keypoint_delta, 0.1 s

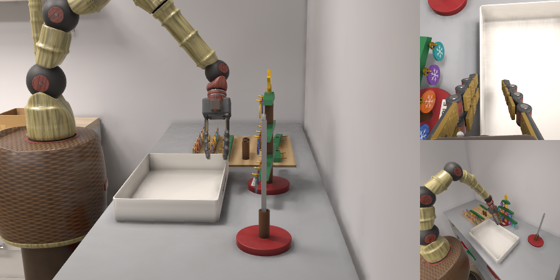R 10 436 1456, -3 86 -50, -100 2 10, 40. Base. Camera 1410, -1 26 97, 100 3 0

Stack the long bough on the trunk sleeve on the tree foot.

R508498557500502501500501501 B500500500
